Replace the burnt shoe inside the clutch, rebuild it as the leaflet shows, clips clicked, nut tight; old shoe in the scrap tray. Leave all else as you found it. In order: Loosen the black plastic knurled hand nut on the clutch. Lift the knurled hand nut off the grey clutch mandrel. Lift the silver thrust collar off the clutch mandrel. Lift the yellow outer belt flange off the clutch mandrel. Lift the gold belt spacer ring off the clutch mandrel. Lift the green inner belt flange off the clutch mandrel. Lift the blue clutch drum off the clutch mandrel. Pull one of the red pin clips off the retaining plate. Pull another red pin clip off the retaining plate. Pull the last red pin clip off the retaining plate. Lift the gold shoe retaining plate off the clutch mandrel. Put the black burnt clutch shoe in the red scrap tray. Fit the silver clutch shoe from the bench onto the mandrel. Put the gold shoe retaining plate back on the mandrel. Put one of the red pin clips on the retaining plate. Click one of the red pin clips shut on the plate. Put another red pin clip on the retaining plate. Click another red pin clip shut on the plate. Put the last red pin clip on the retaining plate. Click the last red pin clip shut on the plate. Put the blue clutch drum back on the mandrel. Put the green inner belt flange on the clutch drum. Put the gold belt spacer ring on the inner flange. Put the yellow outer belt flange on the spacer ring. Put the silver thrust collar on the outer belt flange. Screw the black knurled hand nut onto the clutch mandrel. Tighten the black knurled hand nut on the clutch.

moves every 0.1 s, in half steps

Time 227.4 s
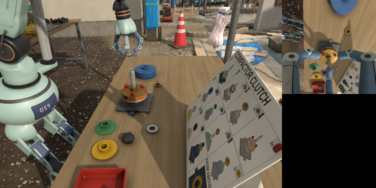C532 R482576446506600497590493458048t500468632i528516632m472516632e399478444

R532504602502472504500
R532508602503472502500
R532512602503472502500
R531520601501472503500
R532530599501470503500
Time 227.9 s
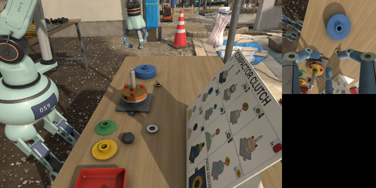C532 R491579474503600499598497483048t500468632i528516632m472516632e410486454

R529544590502472504500
R525560577502474504500
R517568553502478501500
R509568526502484501500
R503556509502490501500
